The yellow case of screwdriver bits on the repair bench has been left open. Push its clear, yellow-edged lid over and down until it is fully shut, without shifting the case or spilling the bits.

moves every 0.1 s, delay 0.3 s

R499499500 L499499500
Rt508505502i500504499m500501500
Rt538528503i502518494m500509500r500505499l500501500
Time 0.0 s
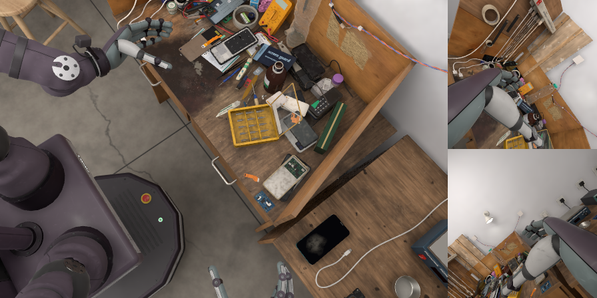C572 R511665242497510599598482505114t515476637i521609641m504609641r487610636l472611618e441594203 L465662367597523505510481402114t515524637i521391641m504391641r487390636l472389618e345591333

Rt566565490i503529487m500533495r498518496l497506496 L499500500
Rt560596465i505539475m500541490r497533489l494513491
Rt516606447i503525482m500545478r496537483l489521483
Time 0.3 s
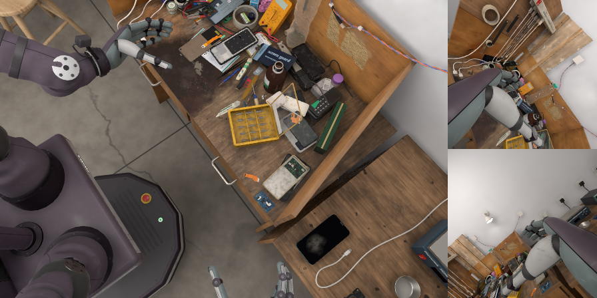C572 R511665242497510599598482505114t521479639i521612640m504610641r487610636l472611618e441594203 L465662366597523505510481402114t515524637i521391641m504391641r487390636l472389618e345591333

Rt482578456i502512490m500525484r497527484l490521481
Rt475541476i501508493m500513489r498514489l494510490
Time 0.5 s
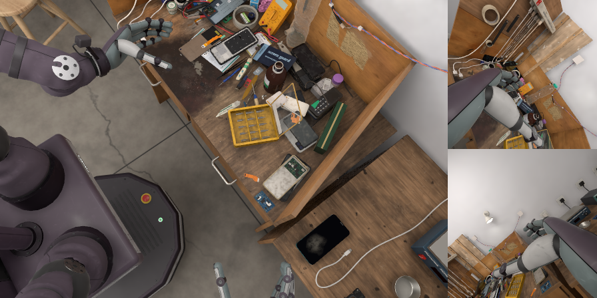C572 R511665242497510599598482505098t572520635i523634631m504633639r486623634l470612617e441594203 L465662366597523505510481402114t515524637i521391641m504391641r487390636l472389618e345591333

Rt489511493i499500500r499507493
Rt495492507i492471521m499470520r500490508l499499501
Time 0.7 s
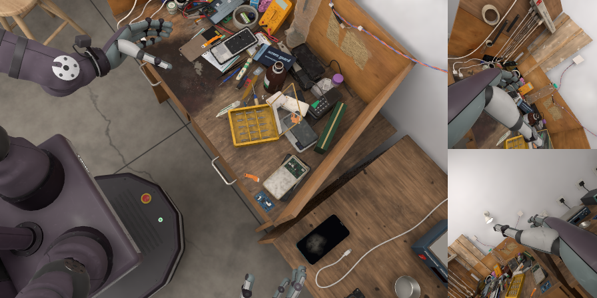C572 R511665242497510599598482505050t585592598i526652617m504662625r484649622l464626608e441594203 L465662366597523505510481402114t515524637i521391641m504391641r487390636l472389618e345591333

Rt492473515i487426534m500411522r503433525l501472515
Rt479457513i491411524m502377479r507384496l510422506
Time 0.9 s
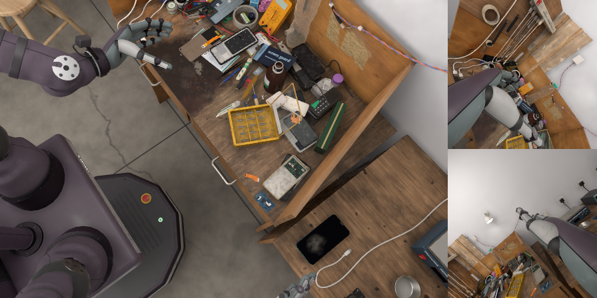C572 R511665242497510599598482505031t567615584i526656613m504667619r483657615l460630603e441594203 L465662366597523505510481402114t515524637i521391641m504391641r487390636l472389618e345591333

Rt465448500i498423504m503408441r508395446l517407469
Rt468458494i501463496m503460447r506447435l514438446
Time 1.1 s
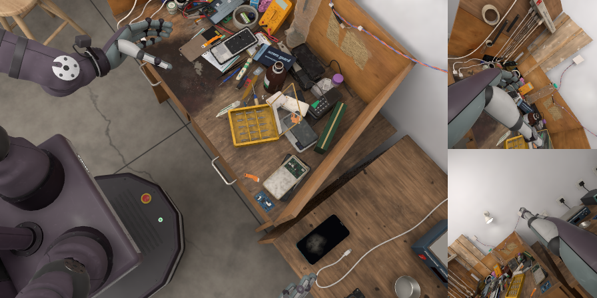C572 R511665242497510599598482505026t566613586i523648621m504661625r483656616l460629605e441594203 L465662366597523505510481402114t515524637i521391641m504391641r487390636l472389618e345591333

Rt480476493m501494478r502490462l507481458
Rt493491495i500496499r500500490l502499484
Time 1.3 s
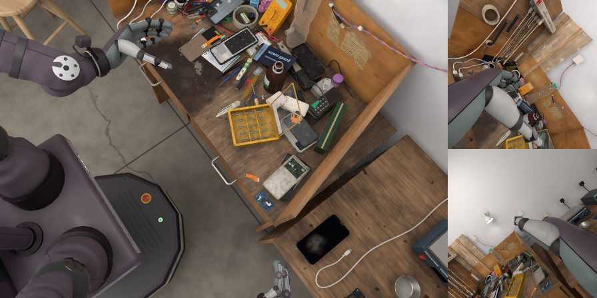C572 R511665242497510599598482505000t556590598i514587647m503574638r486585637l463592621e441594203 L465662366597523505510481402114t515524637i521391641m504391641r487390636l472389618e345591333

Rt496496497i500496499m500499497r500500496l501500494
R498501504498500500500t497497498i500496499m500499497l500501496
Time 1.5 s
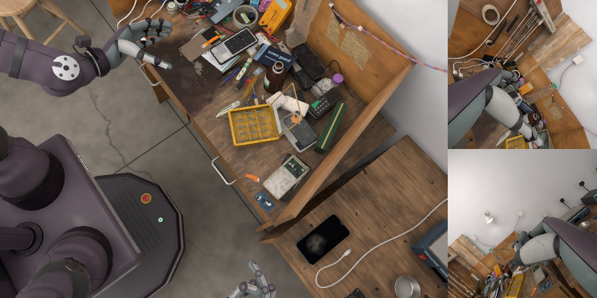C572 R511665242497510599598482505000t532558595i515550643m506536588r491532582l476532582e441594203 L465662366597523505510481402114t515524637i521391641m504391641r487390636l472389618e345591333

R495503510495499502500i500496498m500499497l500501497
R492506518491498503500m500500498
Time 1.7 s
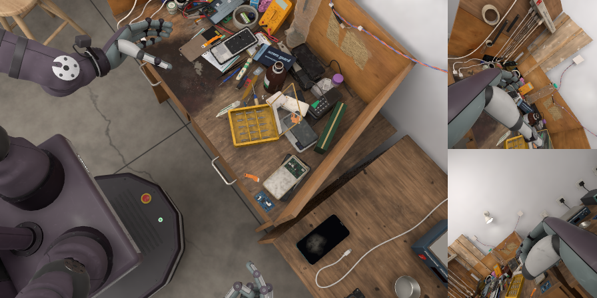C572 R511665242497510599598482505000t525549591i515549643m506535585r491532572l478530567e441594203 L465662366597523505510481402114t515524637i521391641m504391641r487390636l472389618e345591333

R490509526487498504500m500501498
R488513534484497504500
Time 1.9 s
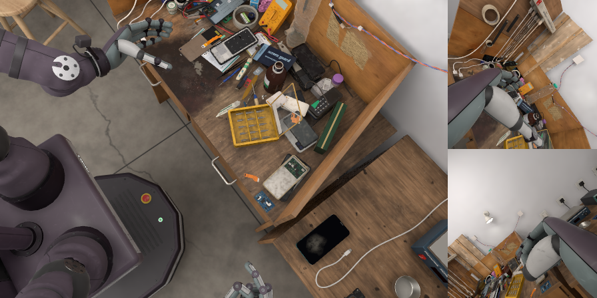C572 R511666242497511599598483505000t522547589i515545642m506534583r491532570l478531564e440594204 L465662366597523505510481402114t515524637i521391641m504391641r487390636l472389618e345591333

R487515539481495503500
R488516541479493501500
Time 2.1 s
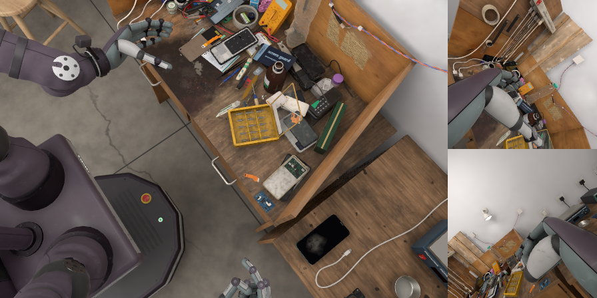C572 R510667244496515599599484507000t522547589i515543641m506534582r491532570l478532563e439593205 L465662366597523505510481402114t515524637i521391641m504391641r487390636l472389618e345591333

R489516542478493500500
R491516543479492498500
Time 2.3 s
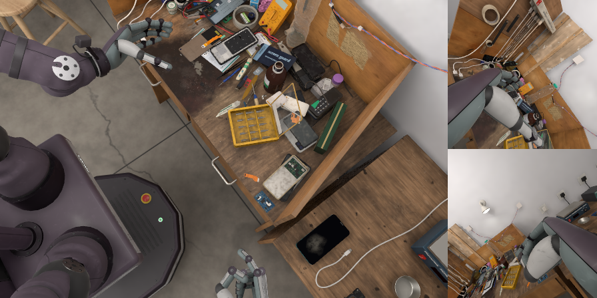C572 R507670251493526596599489511000t522546589i516543640m506535580r491532570l478532563e433591208 L465662366597523505510481402114t515524637i521391641m504391641r487390636l472389618e345591333

R491516543479491496500
R493517544480490495500
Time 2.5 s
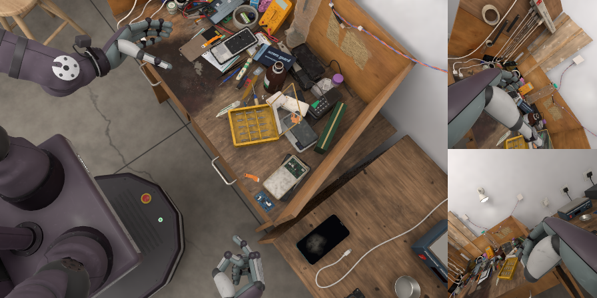C572 R506673257489534593598491515000t522546589i516543640m506535580r491532570l478532563e431590209 L465662367597523505510481402114t515524637i521391641m504391641r487390636l472389618e345591333

R494517545480490494500
R495518547481490492500
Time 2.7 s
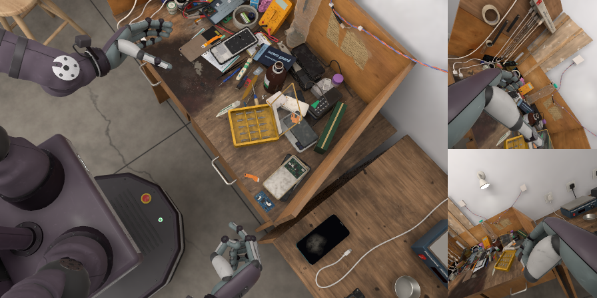C572 R504677264485546588598492520000t522546589i516543640m506535580r491532570l478532563e428589211 L465662367597523505510481402114t515524637i521391641m504391641r487390636l472389618e345591333

R495519548481490491500
R496520550482491490500
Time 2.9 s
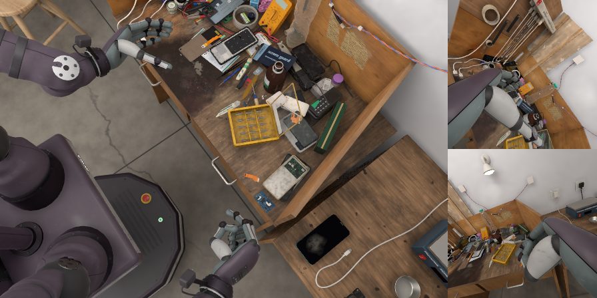C572 R502680271481557580596493527000t522546589i516543640m506535580r491532570l478532563e427589212 L465662367597523505510481402114t515524637i521391641m504391641r487390636l472389618e345591333

R498521552483491488500
R499518545486493489500
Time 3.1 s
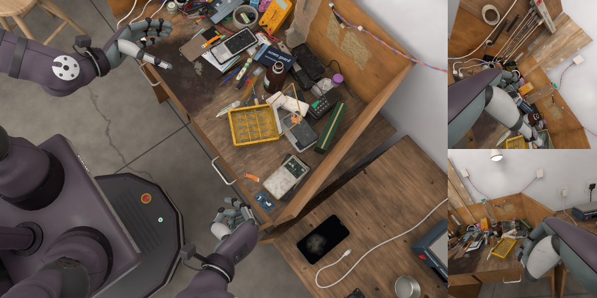C572 R501685281479569570593492536000t522546589i516543640m506535580r491532570l478532563e430589212 L465662367597523505510481402114t515524637i521391641m504391641r487390636l472389618e345591333

R500513533491496491500
R500508521494498494500
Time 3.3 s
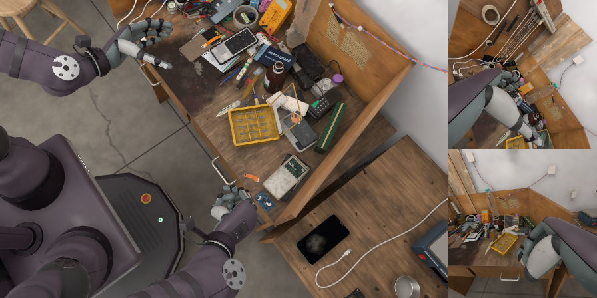C572 R501689287479575563591492541000t522546589i516543640m506535580r491532570l478532563e432590212 L465662367597523505510481402114t515524637i521391641m504391641r487390636l472389618e345591333

R500506515496499495500
R500506514496498496500
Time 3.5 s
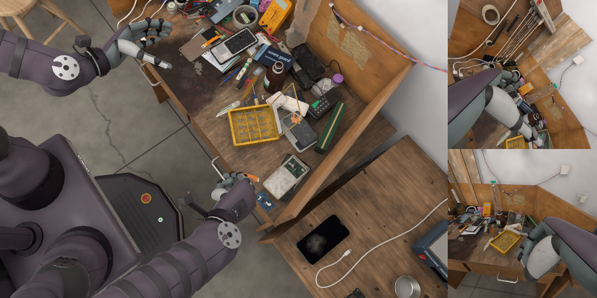C572 R501693295481582554588490547000t522546589i516543640m506535580r491532570l478532563e438591211 L465662367597523505510481402114t515524637i521391641m504391641r487390636l472389618e345591333

R500506514497498496500
R500505515497499496500
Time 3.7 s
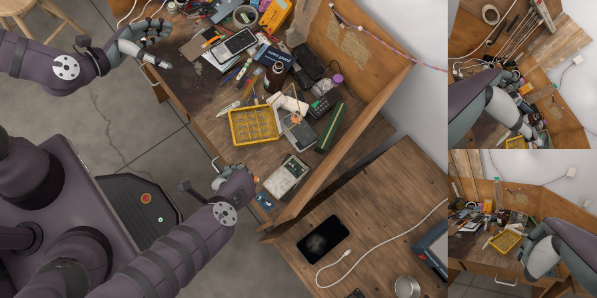C572 R501695300484585550587488548000t522546589i516543640m506535580r491532570l478532563e441592212 L465662367597523505510481402114t515524637i521391641m504391641r487390636l472389618e345591333

R500505514497499496500
R501508521496499494500e516504513
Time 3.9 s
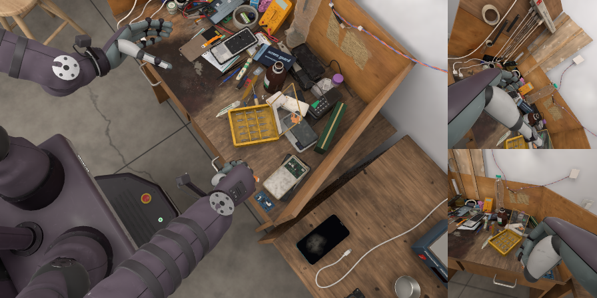C572 R502696302485587548586487550000t522546589i516543640m506535580r491532570l478532563e445593212 L465662367597523505510481402114t515524637i521391641m504391641r487390636l472389618e345591333

R504514533493498491500e526506525
R505520547492498487500e537511537
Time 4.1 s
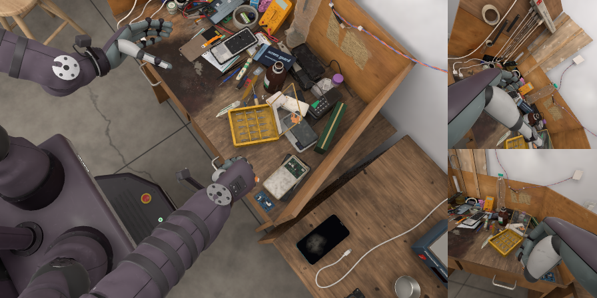C572 R502697304487588546585486551000t522546589i516543640m506535580r491532570l478532563e446593212 L465662367597523505510481402114t515524637i521391641m504391641r487390636l472389618e345591333

R508526555491499484500
R510528557492501483500
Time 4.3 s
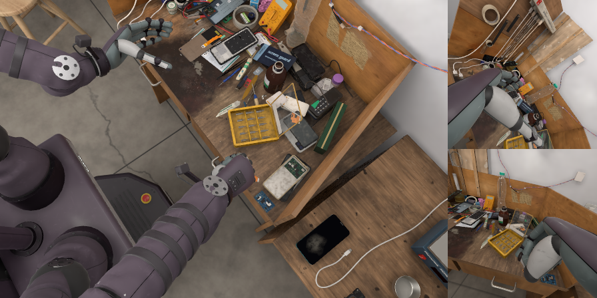C572 R502699308489589544584485552000t522546589i516543640m506535580r491532570l478532563e451595215 L465662367597523505510481402114t515524637i521391641m504391641r487390636l472389618e345591333

R512528557494503482500
R513528556495505481500
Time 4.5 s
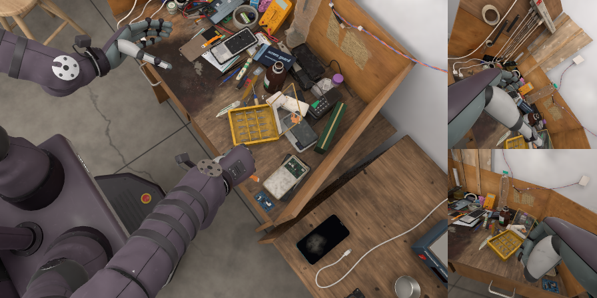C572 R503702314494591540582482554000t522546589i516543640m506535580r491532570l478532563e455596219 L465662367597523505510481402114t515524637i521391641m504391641r487390636l472389618e345591333

R514528556497507481500
R516528554499508480500
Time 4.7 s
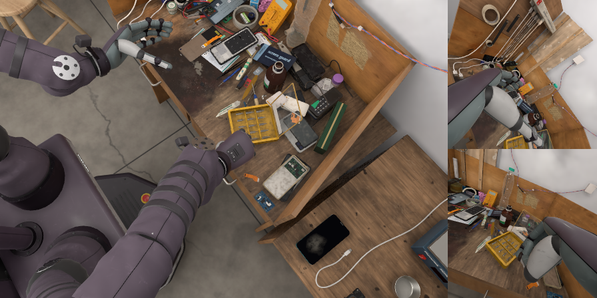C572 R506707324502593535580477555000t522546589i516543640m506535580r491532570l478532563e463599227 L465663367597523505510481402114t515524637i521391641m504391641r487390636l472389618e345591333

R519528553501510480500
R519527549502511481500
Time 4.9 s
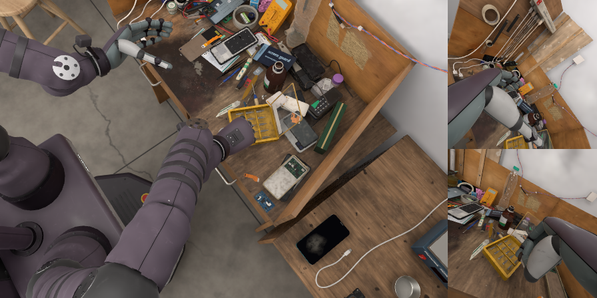C572 R509712333513594532579470554000t522546589i516543640m506535580r491532570l478532563e470604237 L465663367597523505510481402114t515524637i521391641m504391641r487390636l472389618e345591333

R518523542503511483500e511547558
R515519534503510485500e506542548
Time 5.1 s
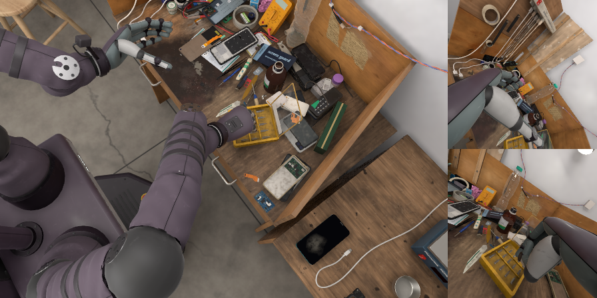C572 R512717343525592530577462551000t522546589i516543640m506535580r491532570l478532563e476611249 L465663367597523505510481402114t515524637i521391641m504391641r487390636l472389618e345591333

R512514525503508489500
R509510517503506492500
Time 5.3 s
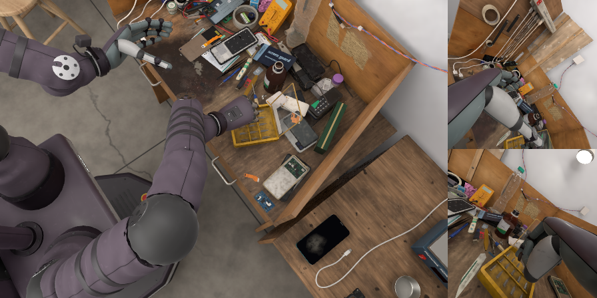C572 R516722352537588528575453546000t522546589i516543640m506535580r491532570l478532563e479619261 L465663367597523505510481402114t515524637i521391641m504391641r487390636l472389618e345591333

R505505509
hold
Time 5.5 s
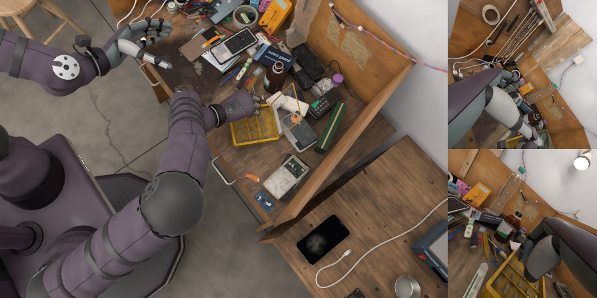C572 R520725359547584527574446541000t522546589i516543640m506535580r491532570l478532563e480627270 L465663367597523505510481402114t515524637i521391641m504391641r487390636l472389618e344591333

hold
hold
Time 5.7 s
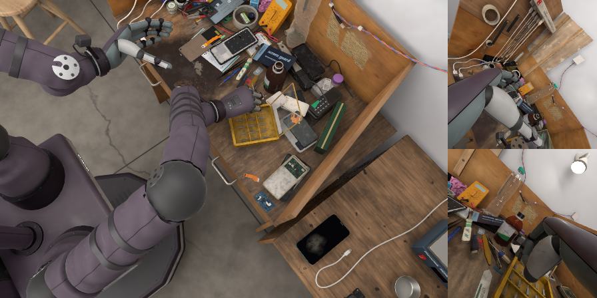C572 R522728363553581526572441537000t522546589i516543640m506535580r491532570l478532563e480632276 L465663367597523505510481402114t515524637i521391641m504391641r487390636l472389618e344591333

hold
hold
